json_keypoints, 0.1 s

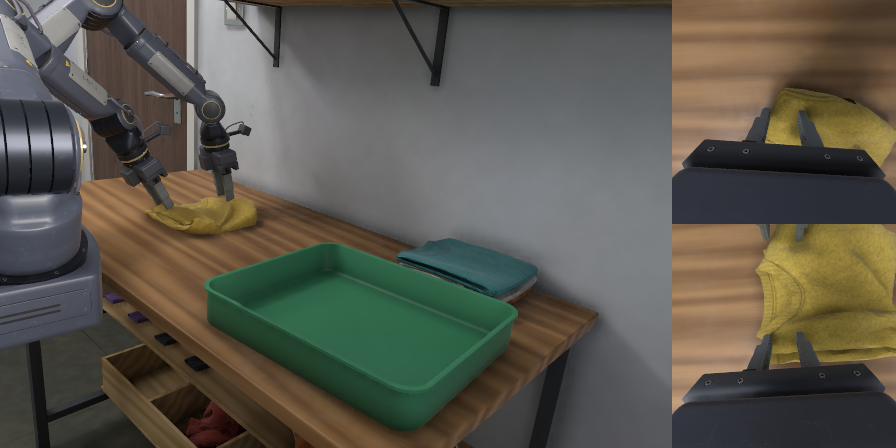R 429 232 37, 50 4 -87, 9 -100 0, 35. L 595 236 37, 22 2 -97, -5 -100 -4, 39. Base. Camera -84 -913 392, 65 70 -30, 75 -66 8
{"right": {"points": [368.8, 227.5, 141.1, 426.3, 259.6, 37.2, 430.9, 205.0, 37.3]}, "left": {"points": [568.6, 233.6, 153.6, 594.0, 206.8, 35.7, 597.0, 265.8, 37.8]}, "base": [0.0, 0.0, 0.000]}

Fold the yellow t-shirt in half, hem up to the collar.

{"right": {"points": [368.0, 227.1, 132.9, 425.5, 259.3, 28.9, 430.2, 204.7, 29.0]}, "left": {"points": [568.4, 234.2, 145.2, 593.9, 207.3, 27.3, 596.9, 266.3, 29.4]}, "base": [-0.1, 0.0, 0.000]}
